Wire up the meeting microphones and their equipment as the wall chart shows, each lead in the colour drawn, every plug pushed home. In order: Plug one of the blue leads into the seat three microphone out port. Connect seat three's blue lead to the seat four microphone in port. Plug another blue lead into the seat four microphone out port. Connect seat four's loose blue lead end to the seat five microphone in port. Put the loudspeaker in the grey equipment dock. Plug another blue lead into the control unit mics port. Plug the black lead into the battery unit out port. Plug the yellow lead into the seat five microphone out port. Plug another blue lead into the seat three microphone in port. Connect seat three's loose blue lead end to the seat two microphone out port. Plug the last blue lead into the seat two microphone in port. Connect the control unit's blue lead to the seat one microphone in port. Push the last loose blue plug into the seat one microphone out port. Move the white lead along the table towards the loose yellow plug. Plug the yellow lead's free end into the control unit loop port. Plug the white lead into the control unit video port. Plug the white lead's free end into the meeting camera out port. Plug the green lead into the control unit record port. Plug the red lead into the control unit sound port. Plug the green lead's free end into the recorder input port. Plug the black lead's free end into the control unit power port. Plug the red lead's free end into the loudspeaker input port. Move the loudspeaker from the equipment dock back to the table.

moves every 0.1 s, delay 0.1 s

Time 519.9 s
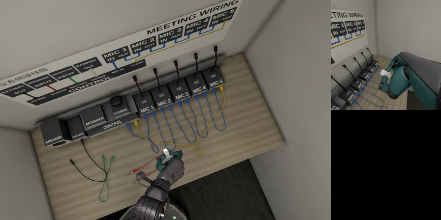C579 R497723250482582555593496537000t519534604i519560603m507532574r492529569l484529562e478696188

R466495502502516501500
R466496502502516501500
R465496502502517501500
R465496502502517501500
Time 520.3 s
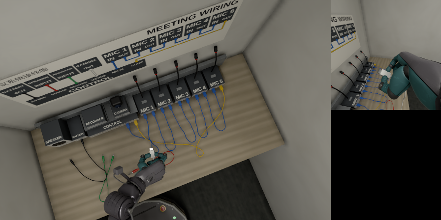C579 R485721250493580560598496517000t519534604i519560603m507532574r492529569l484529562e464695191

R466496502502516501500
R466496502502516501500
R467496503502516501500
R466496503502517501500
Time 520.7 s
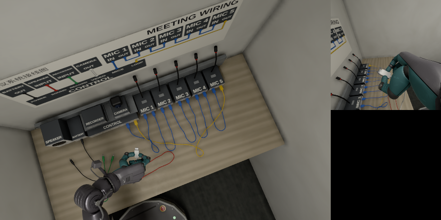C579 R471719250507578563600497493000t519534604i519560603m507532574r492529569l484529562e446694196

R466496503502516501500
R466496503502516501500
R467496503502516501500
R469496503502516501500
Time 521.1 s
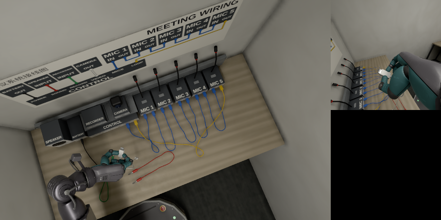C579 R456716250523575562594499466000t519534604i519560603m507532574r492529569l484529562e424691206

R481497502501510501500
R493499502
R500500501499500500500
hold
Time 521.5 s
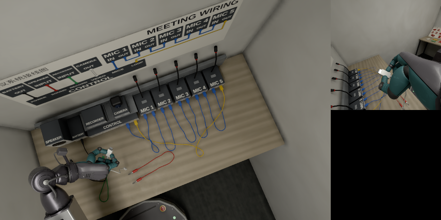C579 R449715251530574560589500455000t519534604i519560603m507532574r492529569l484529562e419690210

hold
hold
hold
hold
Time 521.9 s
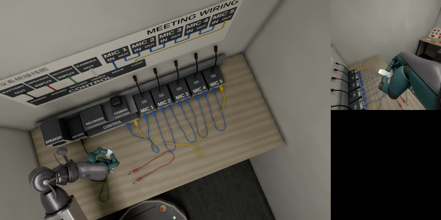C579 R449715251530574560590500456000t519534604i519560603m507532574r492529569l484529562e419690210

hold
hold
hold
hold
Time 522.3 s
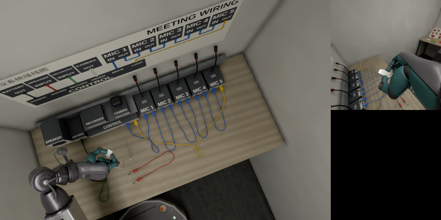C579 R449715251530574560590500456000t519534604i519560603m507532574r492529569l484529562e419690210

hold
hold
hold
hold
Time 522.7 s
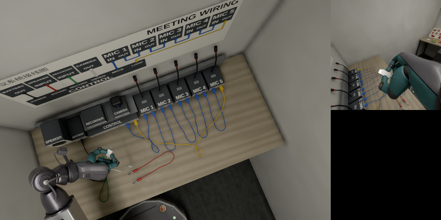C579 R449715251530574560590500456000t519534604i519560603m507532574r492529569l484529562e419690210

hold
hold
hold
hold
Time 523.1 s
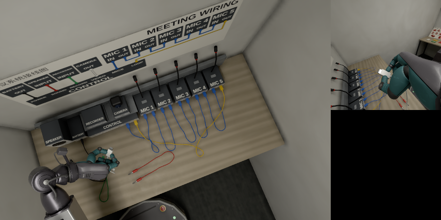C579 R449715251530574560590500456000t519534604i519560603m507532574r492529569l484529562e419690210

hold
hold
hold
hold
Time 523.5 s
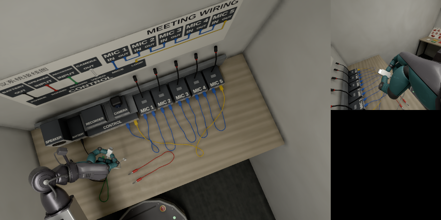C579 R449715251530574560590500456000t519534604i519560603m507532574r492529569l484529562e419690210

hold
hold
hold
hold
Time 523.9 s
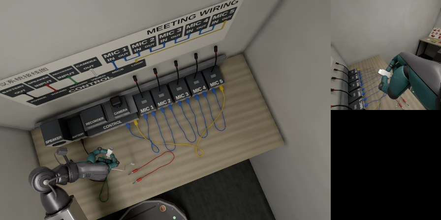C579 R449715251530574560590500456000t519534604i519560603m507532574r492529569l484529562e419690210

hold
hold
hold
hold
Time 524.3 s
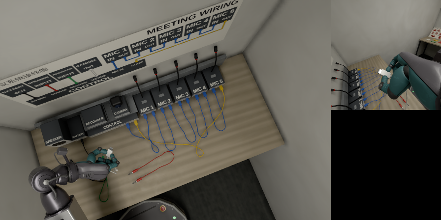C579 R449715251530574560590500456000t519534604i519560603m507532574r492529569l484529562e419690210

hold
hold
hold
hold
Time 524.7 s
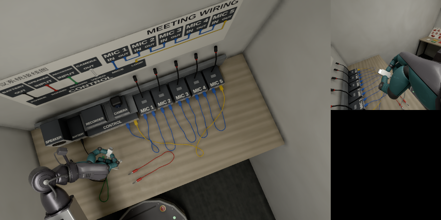C579 R449715251530574560590500456000t519534604i519560603m507532574r492529569l484529562e419690210

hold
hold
R496504503
R491507504
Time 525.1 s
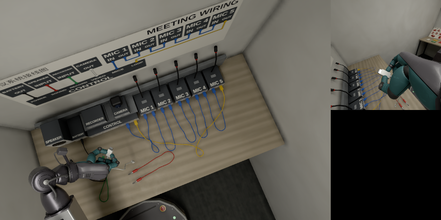C579 R449715251530574560590500456000t519534604i519560603m507532574r492529569l484529562e419690210

R488509505501499500500
R487509505
R488509505
R488508505
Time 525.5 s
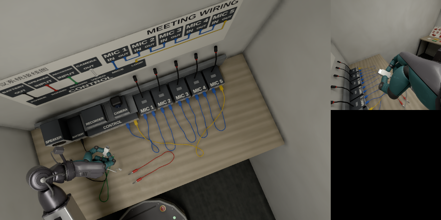C579 R445719252529574561590500456000t519534604i519560603m507532574r492529569l484529562e415693211

R488509504500499500500
R488509504
R489508504501499500500
R489508505501499500500
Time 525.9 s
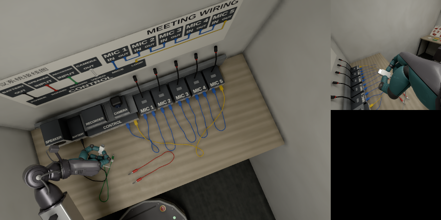C579 R439723254529573561590500457000t519534604i519560603m507532574r492529569l484529562e409697212

R489509505
R488509505500499500500
R488508505
R489510505
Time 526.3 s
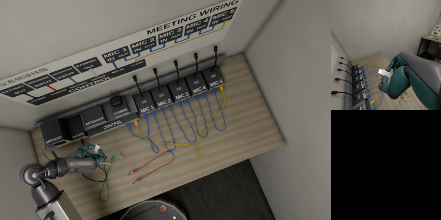C579 R434726255529573562591500458000t519534604i519560603m507532574r492529569l484529562e406700213

R496522508
R504535511498501501500
R512540514497502501500
R516538516497503501500
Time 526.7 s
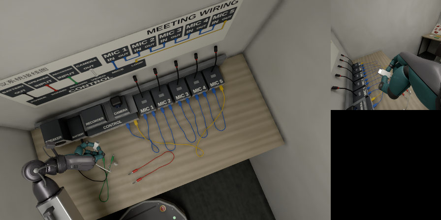C579 R433737259529574561590500457000t519534604i519560603m507532574r492529569l484529562e405710218

R520534517498503501500
R525531518498504501500
R530529518498504501500
R532527518499504502500
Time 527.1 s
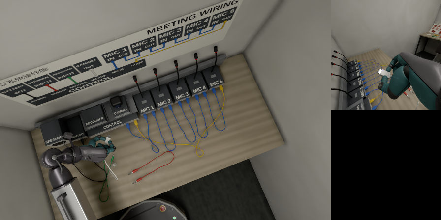C579 R440750265531575558588500453000t519534604i519560603m507532574r492529569l484529562e410719224

R533526515498505502500
R532526512498505501500
R533526508498505501500
R533527505497505502500
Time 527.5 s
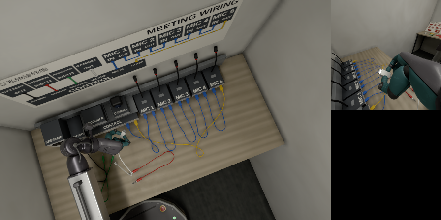C579 R456762271534578553585500447000t519534604i519560603m507532574r492529569l484529562e424729235

R533526503497505502500
R534527502497505502500
R536527501498505502500
R538528501497504502500
